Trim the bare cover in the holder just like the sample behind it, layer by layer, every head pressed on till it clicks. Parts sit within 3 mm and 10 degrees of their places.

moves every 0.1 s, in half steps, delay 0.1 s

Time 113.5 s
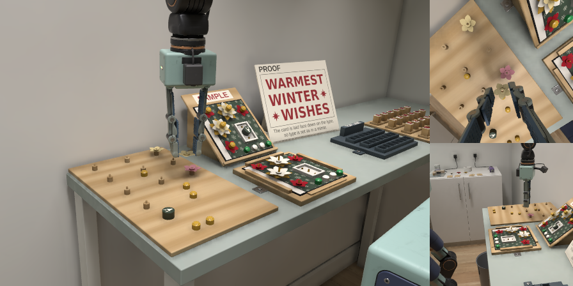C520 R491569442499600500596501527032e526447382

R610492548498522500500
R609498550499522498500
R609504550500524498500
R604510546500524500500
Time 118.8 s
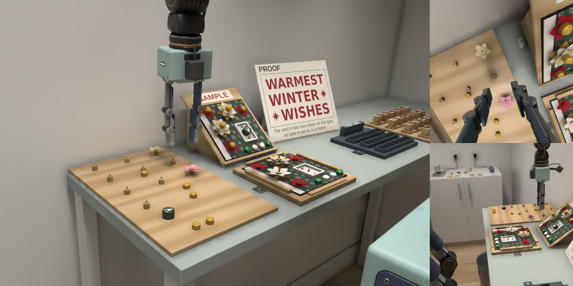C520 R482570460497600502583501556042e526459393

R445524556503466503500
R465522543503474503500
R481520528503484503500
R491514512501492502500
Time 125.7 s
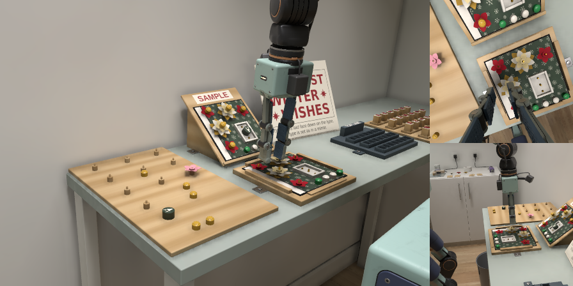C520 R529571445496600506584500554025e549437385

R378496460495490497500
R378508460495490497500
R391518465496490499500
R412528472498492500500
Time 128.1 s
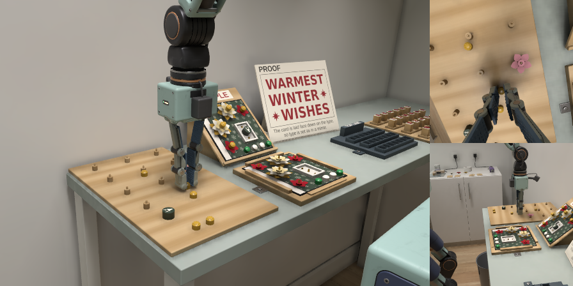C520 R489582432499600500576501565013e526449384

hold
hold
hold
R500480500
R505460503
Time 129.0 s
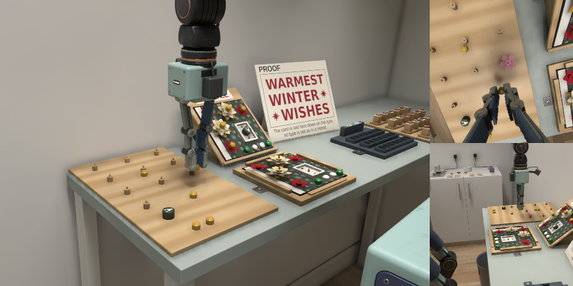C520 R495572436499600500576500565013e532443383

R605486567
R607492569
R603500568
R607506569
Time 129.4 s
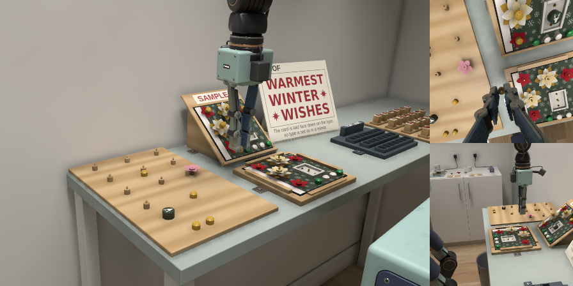C520 R517568451499600500576501565013e544442389

R605510567
R601516566
R580524553
R558530539
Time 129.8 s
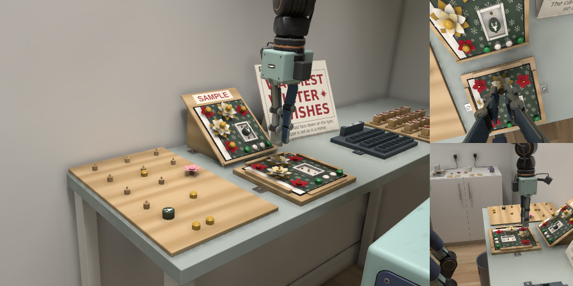C520 R540570465499600500576501565013e555448397

R534532523
R513528507
R502516500
hold
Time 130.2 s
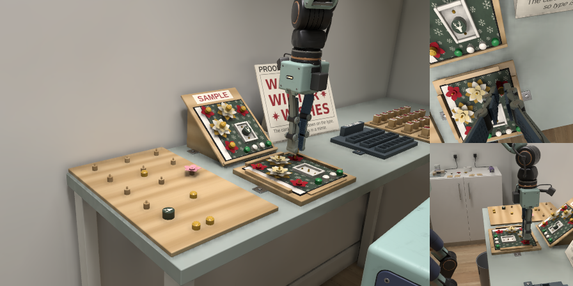C520 R549577471499600500576501565013e559453402

hold
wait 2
R500502500
R500504500
R500506502
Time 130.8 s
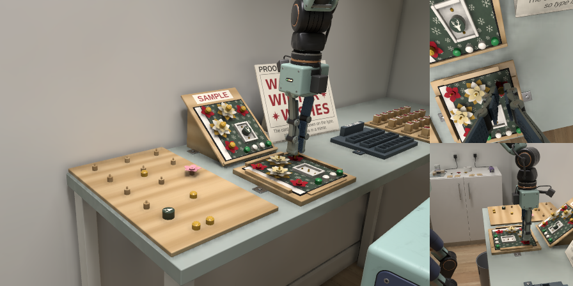C520 R549577471499600500576500565013e558454402

R500506502
R500506500
R500506500
R500508500
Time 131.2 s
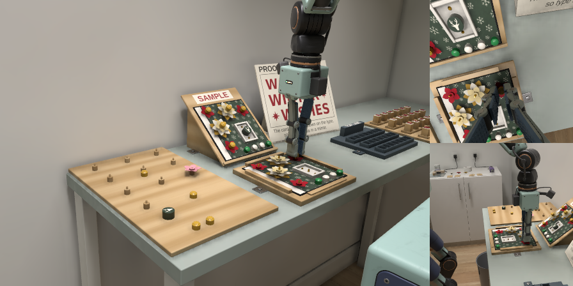C520 R549579471499600500576500565013e558454403

R500508500
R500500500
hold
hold
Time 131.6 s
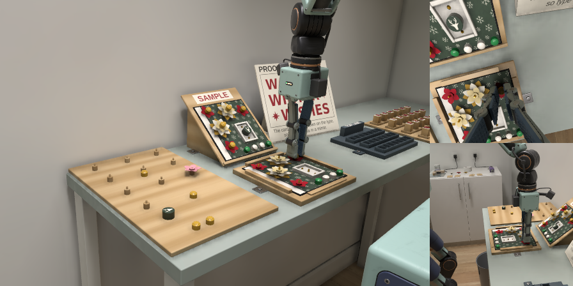C520 R549579471499600500576500565013e558455403

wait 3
R500506500
R500512500
R500516500
R500520500
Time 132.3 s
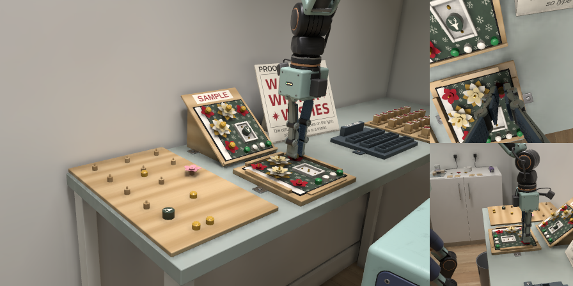C520 R549579471499600501576500565013e558455403

hold
hold
R500510502
R500504502500500500510
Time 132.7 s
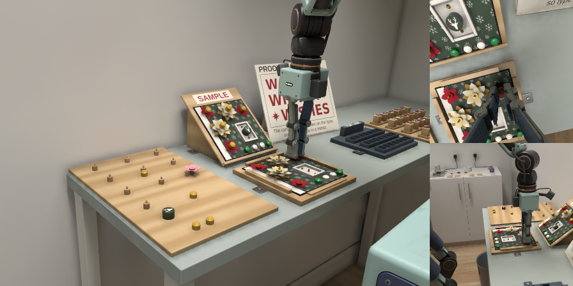C520 R549580471499600500576500565013e558455403

R500502502500500500509
hold
hold
R500496498
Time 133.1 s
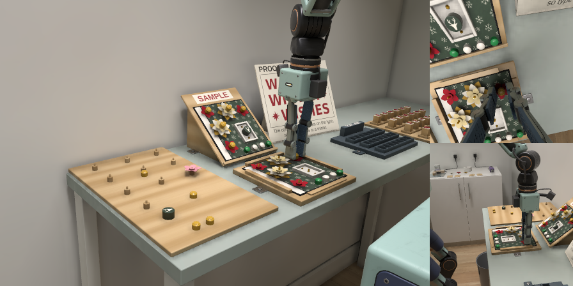C520 R549580471499600500576500565022e558455403

R499480498
R491464494500500500503
R466460471
R439464446
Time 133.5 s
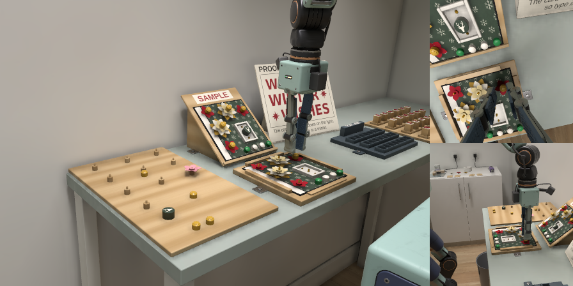C520 R547575470499600501576500565025e558453402

R418472430
R408482422
R408492420
R405496419
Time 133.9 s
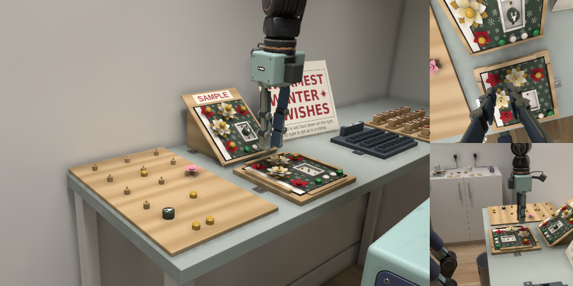C520 R529570454499600501576500565025e550443392

R405500419
R403504418
R408510422
R413516425
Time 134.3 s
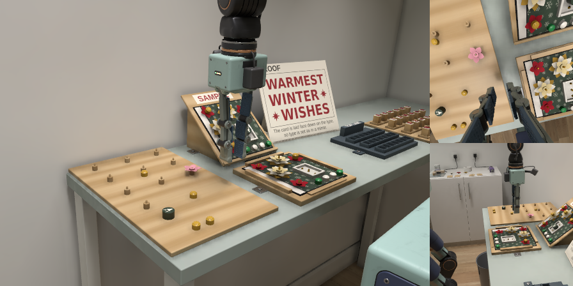C520 R508570437499600501576500565025e540439383

R426524434
R443528449
R464526469
R482520487
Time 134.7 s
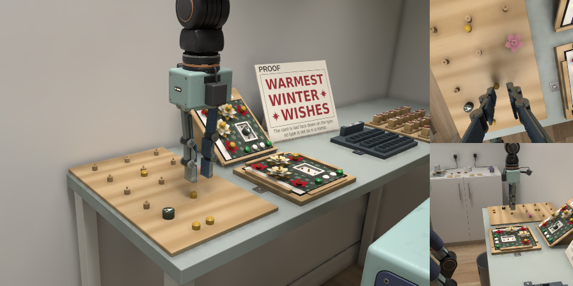C520 R494575423500600500576500565025e531440378

R495512497
R498504500
hold
hold
R500508500
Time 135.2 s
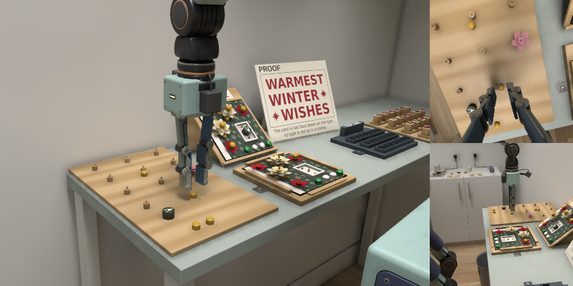C520 R493577423499600500576501565025e529441378

R500518500
R500522500
R500518500
R500512500
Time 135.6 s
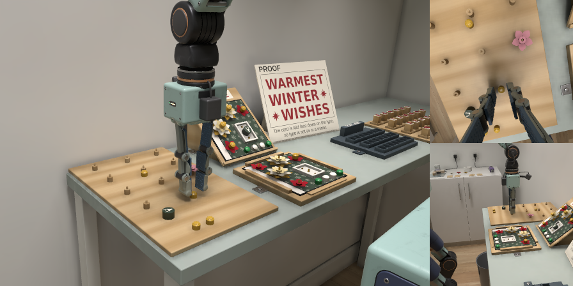C520 R493581423499600500576501565025e528443379

R500508500
hold
hold
R500500500500500500475
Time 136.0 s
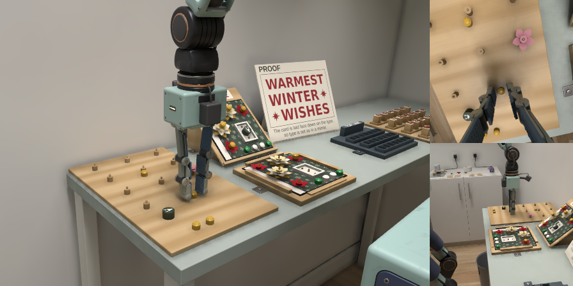C520 R493582423499600500576501565025e527444380

hold
hold
hold
hold
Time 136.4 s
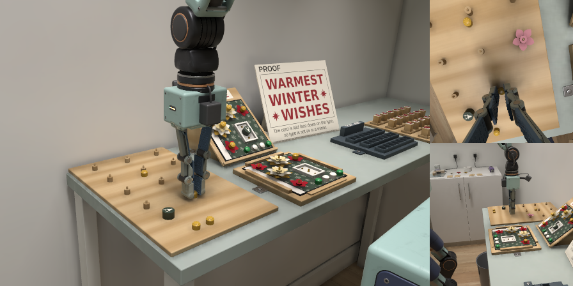C520 R492582423499600500576501565013e527444380

hold
hold
hold
R500484500
R501466502
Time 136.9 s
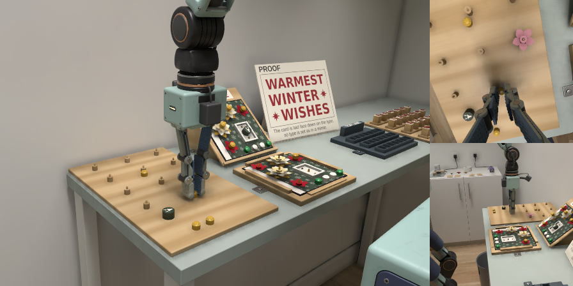C520 R493582423499600500576501565013e527444380

R517450514
R536444531
R559452554
R576464568
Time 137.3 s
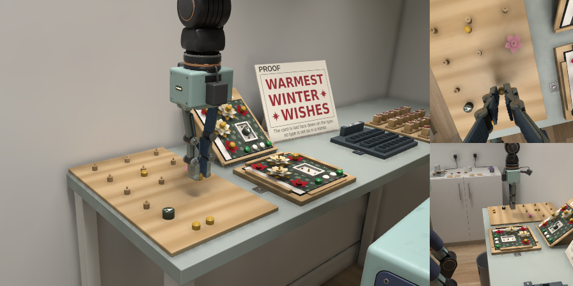C520 R496573426499600500576501565013e532439378

R584480576
R582490576
R583496574
R586502577
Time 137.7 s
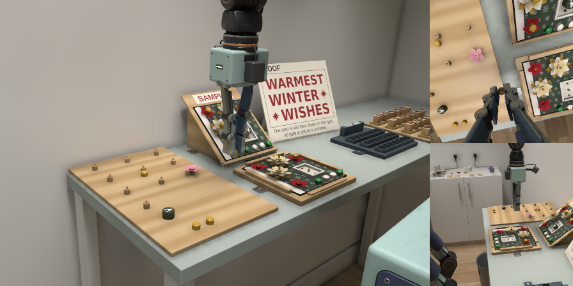C520 R513567441499600499576501565013e542439384

R581510571
R574516568
R562522557
R546528540
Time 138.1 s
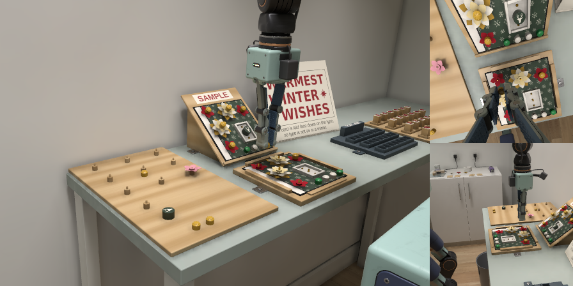C520 R531569457499600499576501565013e550444393

R525528523
R510522509
R501512502
hold
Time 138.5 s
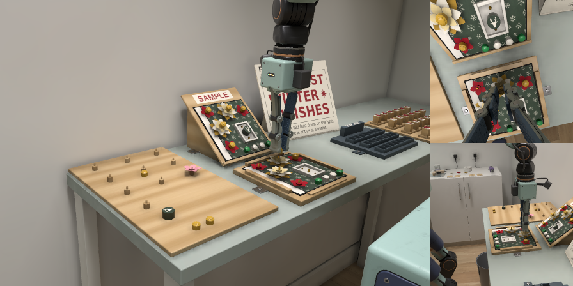C520 R538574464499600500576501565013e553449398

hold
hold
R500502500
R500504500
R500504500
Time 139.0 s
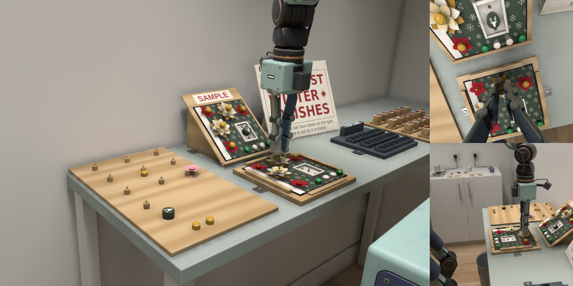C520 R538575463499600500576500565013e553449398

R500506500
R500506500
R500506500
R500506500
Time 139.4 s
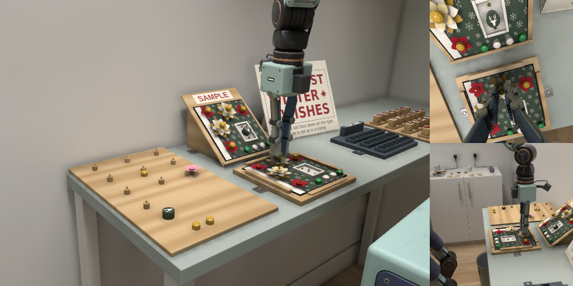C520 R538576463499600500576501565013e553450398

R500508500
R500508500
R500500500
hold
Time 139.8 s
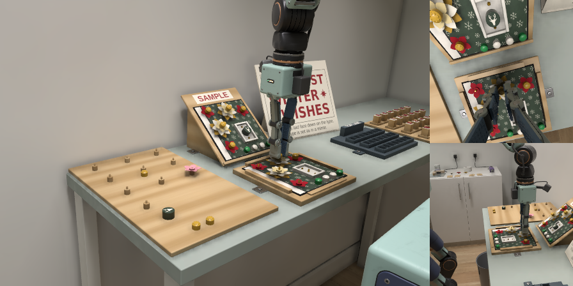C520 R538577463499600500576500565013e553450399

hold
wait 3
R500506500
R500512500
R500516500
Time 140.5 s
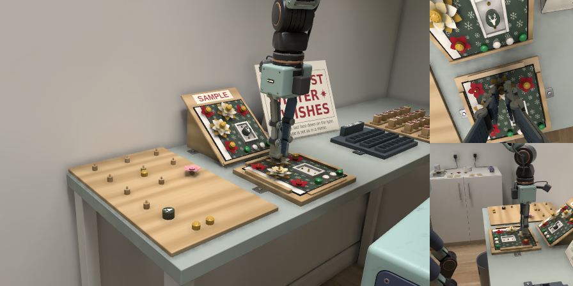C520 R538577463499600500576500565013e553450399

R500520500
hold
hold
R500510500
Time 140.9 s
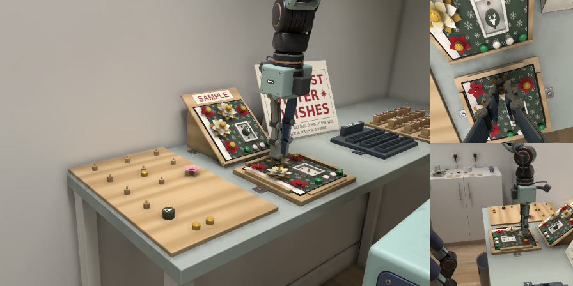C520 R538577463499600501576500565013e553450399

R500502500500500500510
R500500500500500500509
hold
hold
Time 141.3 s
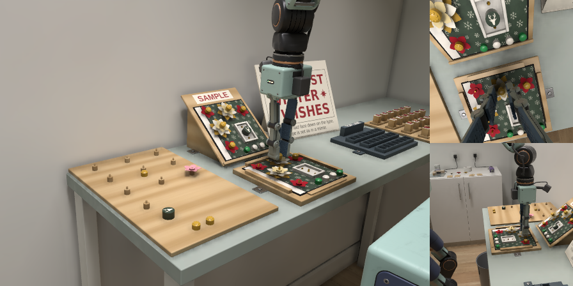C520 R538577463499600500576500565022e553450399

R500496500
R499482498
R494464490500498500503
R477458461500490500500
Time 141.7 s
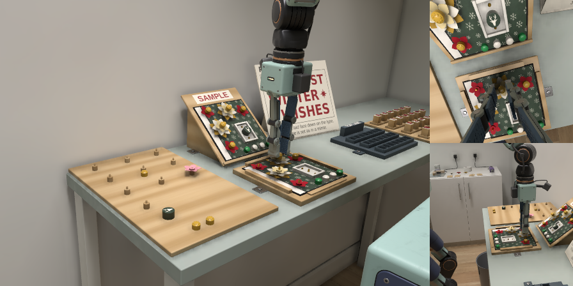C520 R538575463499600500576500565022e553449398

R458466430500478500500
R444474408500466500500
R439484396498456500500
R436492392498450500500
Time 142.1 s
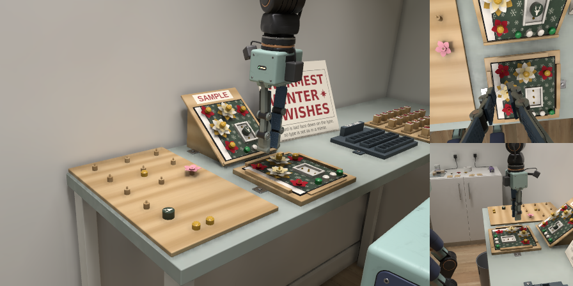C520 R528568447499600501562500579025e551439388

R436498392498450500500
R435504389498448500500
R436510392500450500500
R439516396498452500500
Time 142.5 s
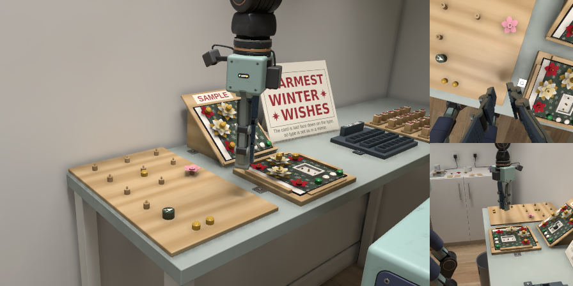C520 R514568423500600501528499596025e548432377

R442522401498452500500
R452530418498454500500
R465534440498462501500
R479534462498474501500
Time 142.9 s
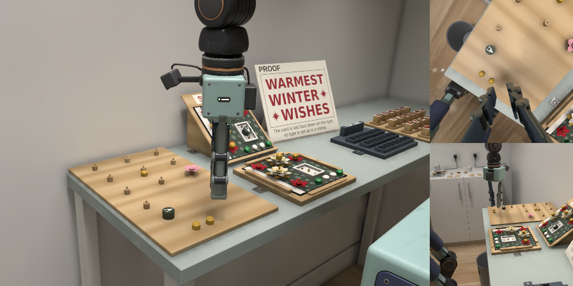C520 R503573403500600501493499600025e541431372

R490528481500484502500
hold
R498504500500498500500
hold
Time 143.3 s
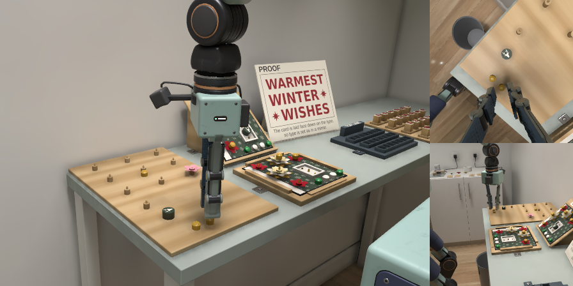C520 R500578400499600501482499598025e538433373

hold
R502508500
R502514500
R500518500
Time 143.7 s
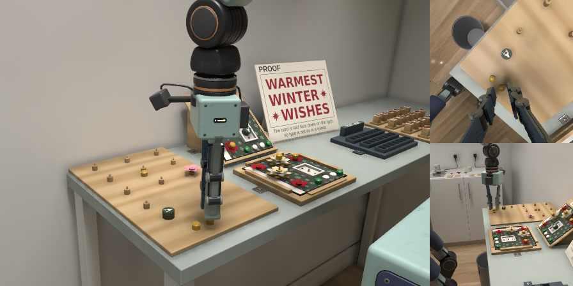C520 R501579400499600500482499598025e537434374

R500516500
R500512500
R500506500
hold
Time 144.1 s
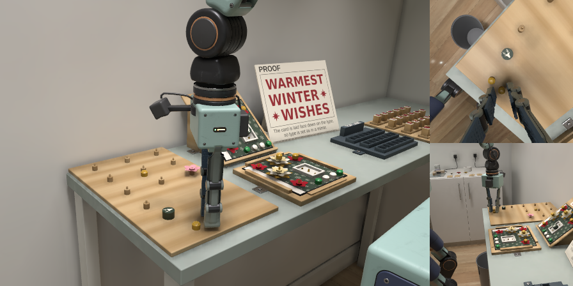C520 R500582400499600500482500598025e535436375

R500502502
R500502500500500500475
R500500500
hold
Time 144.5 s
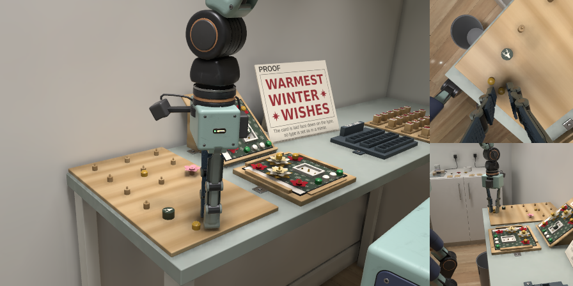C520 R500583400499600500482500598021e535436375

hold
hold
hold
hold
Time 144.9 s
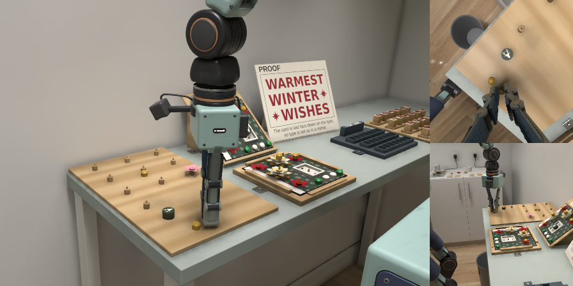C520 R500583400499600500482499598013e535436375

hold
R500480500
R505460503
R527448523
R551448545
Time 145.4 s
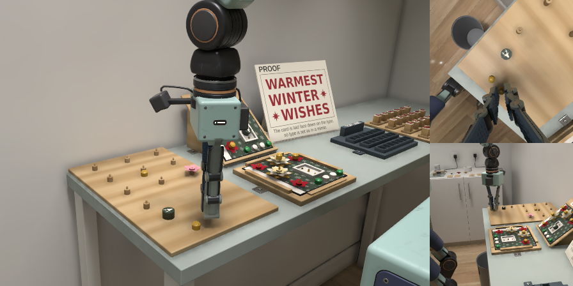C520 R501578400499600501482499598013e538433373

R575460564
R591474576
R597488582
R595496581
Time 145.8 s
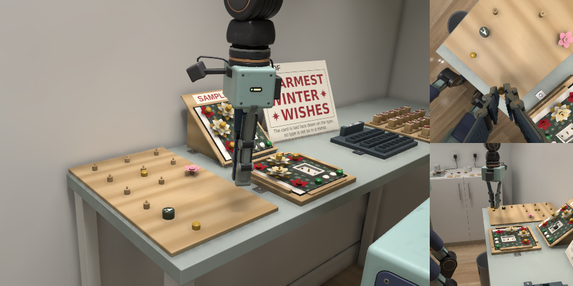C520 R516569413499600500482499598013e551429374

R595506581
R591516576
R575526564
R554532548
